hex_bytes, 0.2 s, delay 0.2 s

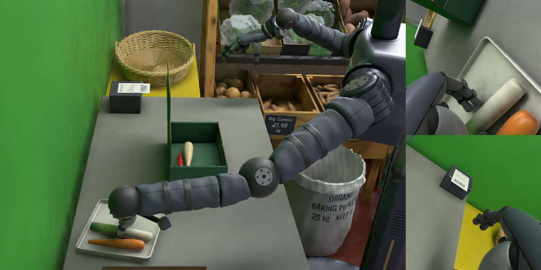R 175 773 1775, -21 98 2, -97 -21 8, 96, tips 15 -12 123, 23 106 124, 6 107 126, -10 40 66, -21 39 60. L -163 934 1046, -33 94 11, -22 4 -98, 36, tips 15 -21 125, 23 -72 125, 6 -73 125, -10 -40 66, -21 -39 59. Base. Camera 954, 3 52 85, 100 -5 0

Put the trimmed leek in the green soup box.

800800800800800800000800800800800800800800800800800800800800800800800800800800800800CA38017D8801800825803800832800800800800800800800800800800
